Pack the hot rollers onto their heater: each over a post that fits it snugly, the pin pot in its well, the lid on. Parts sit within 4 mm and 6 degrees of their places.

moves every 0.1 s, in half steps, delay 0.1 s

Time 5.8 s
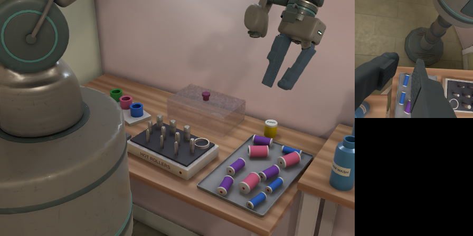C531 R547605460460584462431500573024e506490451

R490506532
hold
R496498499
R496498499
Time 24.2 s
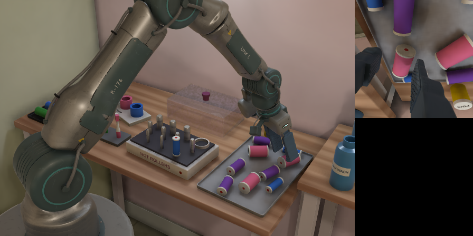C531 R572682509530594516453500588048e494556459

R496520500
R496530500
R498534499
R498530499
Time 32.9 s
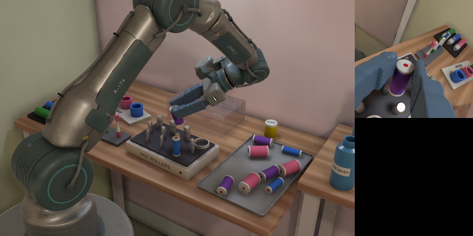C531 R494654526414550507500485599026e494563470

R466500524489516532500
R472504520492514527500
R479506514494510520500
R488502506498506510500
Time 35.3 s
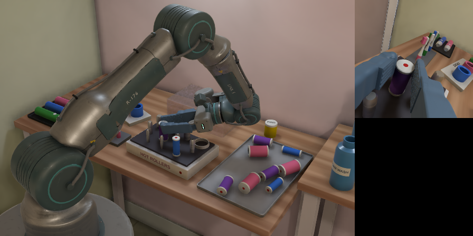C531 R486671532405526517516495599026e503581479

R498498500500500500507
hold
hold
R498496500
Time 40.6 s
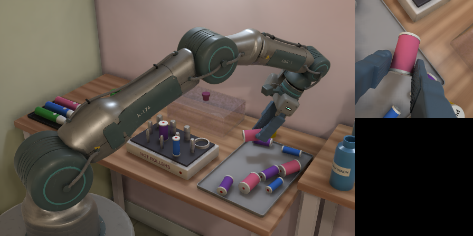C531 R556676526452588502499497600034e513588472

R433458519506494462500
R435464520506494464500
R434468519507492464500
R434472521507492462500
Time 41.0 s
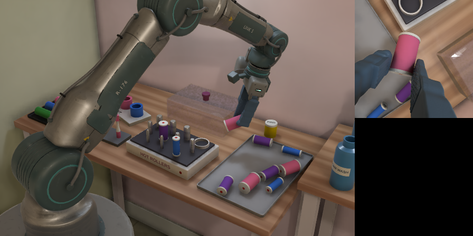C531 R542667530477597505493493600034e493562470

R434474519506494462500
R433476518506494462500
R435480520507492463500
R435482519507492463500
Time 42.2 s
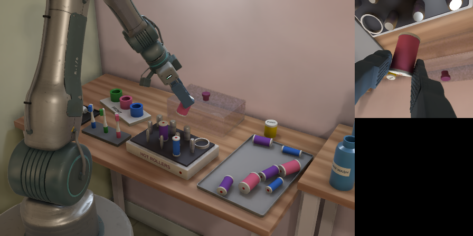C531 R504657543549585520472494596034e450539462

R437494519507494465500
R434498521508494463500
R442502520508494467500
R453504516507494473500
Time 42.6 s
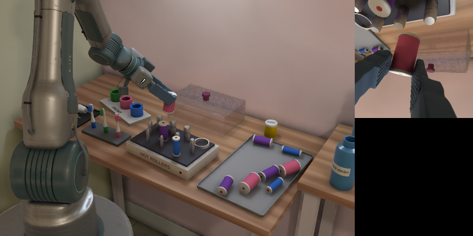C531 R490656547568569526467497594034e441541467

R470504507504496482500
R487500500503498492500
hold
hold
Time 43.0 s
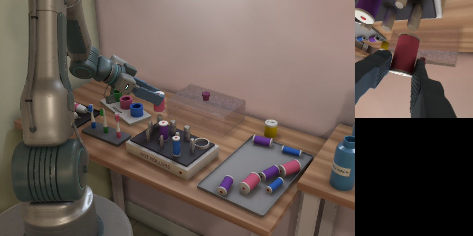C531 R483658550576558530463499593034e435544473

R501498498
hold
hold
R504500495
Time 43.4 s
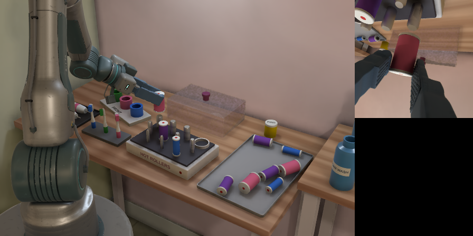C531 R483658550576558530463499593034e435544473

hold
hold
hold
R499504497
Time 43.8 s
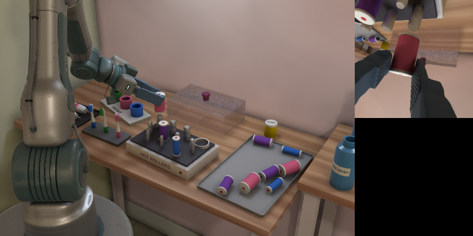C531 R484658550576558530463499593034e436544473

R499514497503500499500
R499518497
R499518497
R499516497
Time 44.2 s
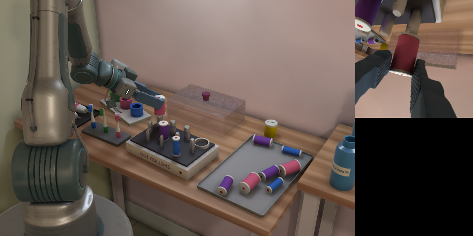C531 R483661550576557531464498593034e435545475

R501518498
R501526496
R501534496
R501538498
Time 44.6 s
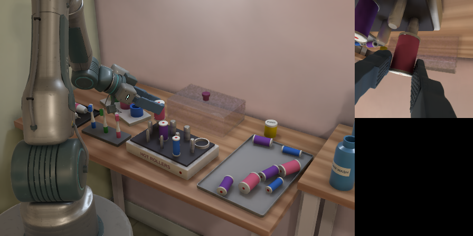C531 R483666549576557531464498593034e435548479

R503536499
R503528497
R501518496
R501508496
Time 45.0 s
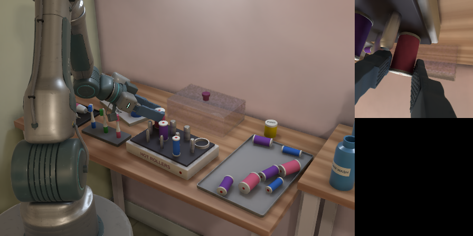C531 R483672549576557531464499593034e435552484

hold
hold
R501498498
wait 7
R501498498500500500510
hold
R501500498502500501500
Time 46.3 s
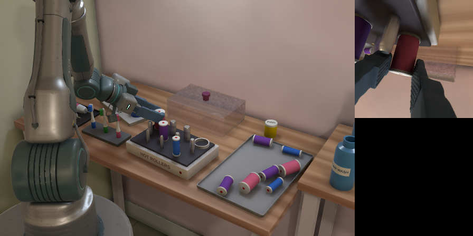C531 R483673549576557531464499593034e435552484

hold
R501498496
hold
hold
R499496502
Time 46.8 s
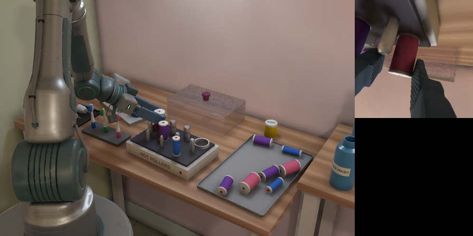C531 R483673550576557531464498593044e435552485

R494492504
R484476498
R480456491499500502500
R502444488501504509500
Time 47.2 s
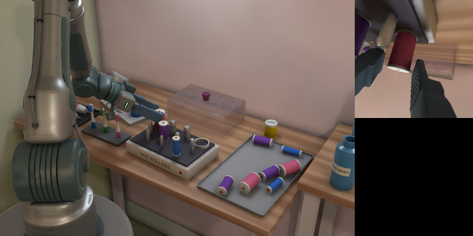C531 R481670550576557531464498593044e434551483

R531444490502506518496
R558460490503510528500
R570478487505512535500
R573494487504512536500
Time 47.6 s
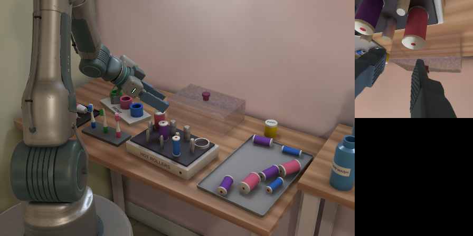C531 R491661548566570528471490595040e442542470

R572502485503512535500
R571504487505512535500
R568506488506510535500
R561508489505510531500
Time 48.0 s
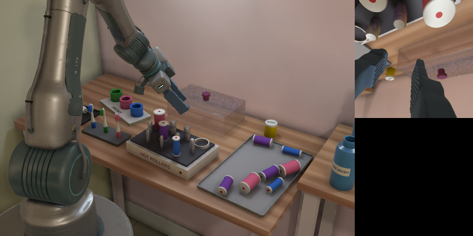C531 R504662546550583525482482597040e450541466

R557510489504510528500
R550510490503508526500
R550510490502508526500
R550510492502508526500
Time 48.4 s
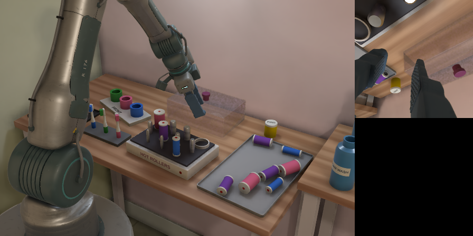C531 R516664544534591525492476597040e459542465

R554512491505508528500
R560514489505510530500
R566518490504510534500
R567520490505510536500
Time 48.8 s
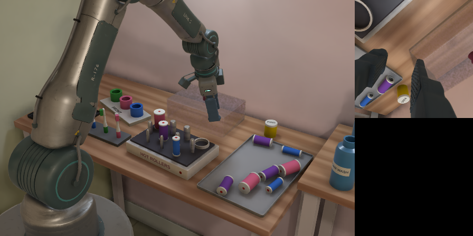C531 R529667543516595525505473596040e470546466

R567520491506512536500
R567518490506512536500
R569520490505512536500
R571522490506512536500
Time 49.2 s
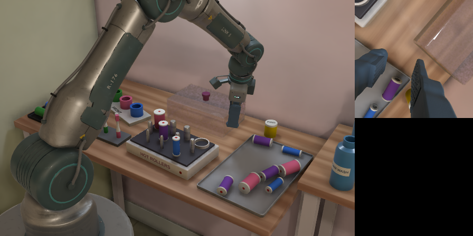C531 R545673541490595529522474594040e492560468

R570522491505512536500
R570524491505512534500
R566524492506512532500
R554522494505510528500
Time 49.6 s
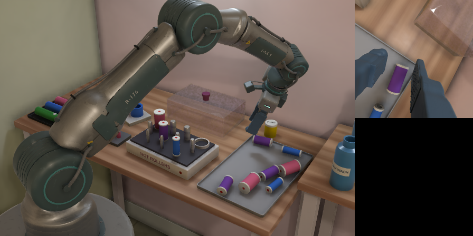C531 R559677539471590533535478591040e505573469

R538516495504506520500
R518508497501504510500
hold
R496496499
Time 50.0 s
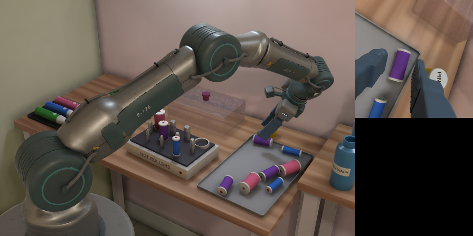C531 R566681538461585536541481589040e516589468

hold
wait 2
R496498501
R494496502
hold
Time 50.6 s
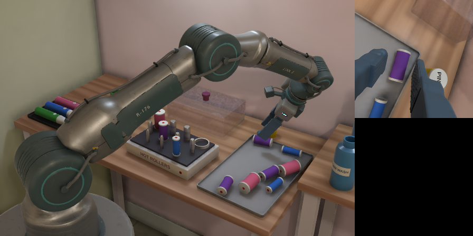C531 R566681538462585536541481589040e516589468

hold
hold
R497508499
R497520499
R497530499
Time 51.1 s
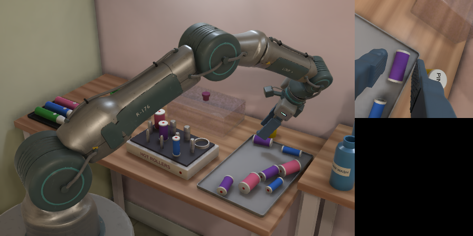C531 R566681539462585536541481589040e516589468

R497532499
R497530499
R496524499
R497512499
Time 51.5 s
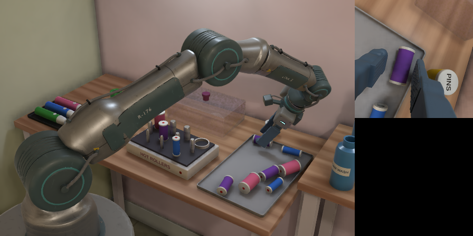C531 R566689539462585536541481589040e517593469

R498504501
hold
hold
R497496499500500500460
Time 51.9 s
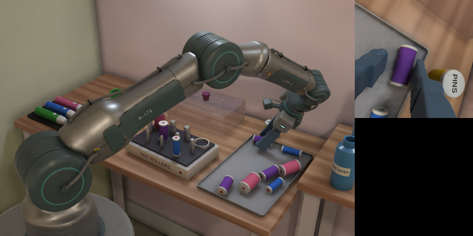C531 R566691539462585536541481589040e518594469

hold
R497498499
hold
hold
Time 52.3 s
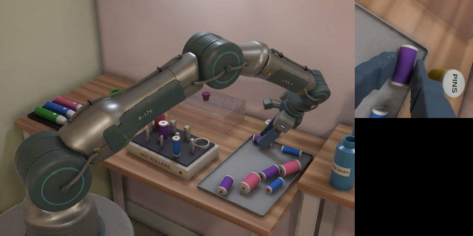C531 R566691539462585536541481589026e518594469

hold
R496496499
R496484499
R496468499502498499500
R490446497504494494500
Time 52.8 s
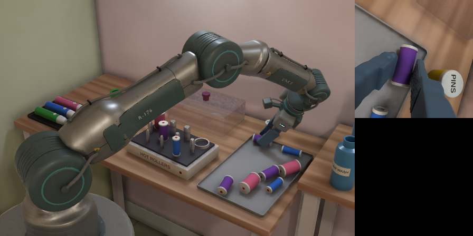C531 R566689539462585536541481589026e517593469

R482434491510488491500
R476434489514480485500
R471448485518476481500
R468460484518474480500
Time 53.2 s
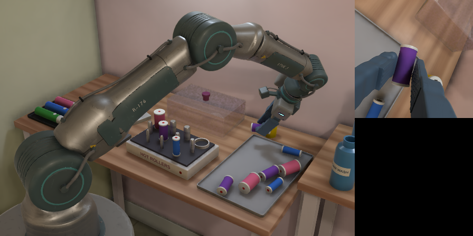C531 R562677537465585539529470591026e513582466

R466466484517474480500
R467470484517474481500
R466474484518474480500
R467478484519474479500
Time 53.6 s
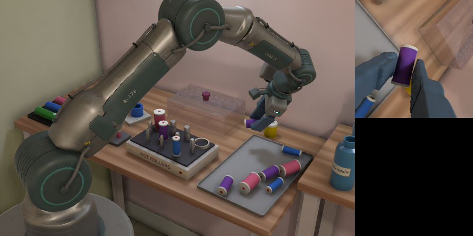C531 R556670534470584544507455589026e506569462

R468478484518474480500
R468480485517474481500
R468482487519474480500
R466482487518474480500
